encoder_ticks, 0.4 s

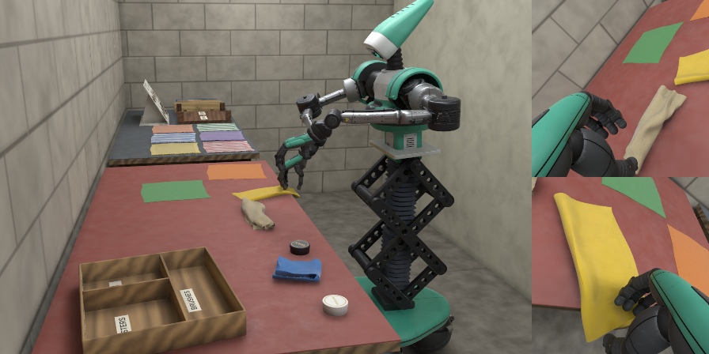R joints 73 20 -98 103 35 -92 113, 434 4 17, -6 3 -100, 92 -40 -7, 40, tips 15 20 124, 21 74 125, 5 74 125, -13 75 122, -28 78 110. L joints 58 86 -58 109 91 -39 -7, 510 336 186, 16 -7 -98, -87 46 -17, 40, tips 15 -19 125, 21 -74 125, 4 -74 125, -13 -75 122, -28 -77 109. Torso joints 279. Base. Camera 864 1977 641, -16 -95 -28, -99 16 0
2881,2275,928,3217,2447,1006,3328,40,15,20,124,21,74,125,5,74,125,-13,75,122,-28,78,110,2710,3025,1387,3292,3079,1600,1963,40,15,-19,125,21,-74,125,4,-74,125,-13,-75,122,-28,-77,109,279,0,0,2048

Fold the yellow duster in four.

2852,2176,960,3122,2462,926,3410,40,15,19,124,21,74,126,5,74,125,-13,75,122,-28,77,110,2710,3025,1387,3291,3080,1600,1962,40,15,-20,125,21,-74,125,4,-74,125,-13,-74,122,-28,-77,109,279,0,0,2048
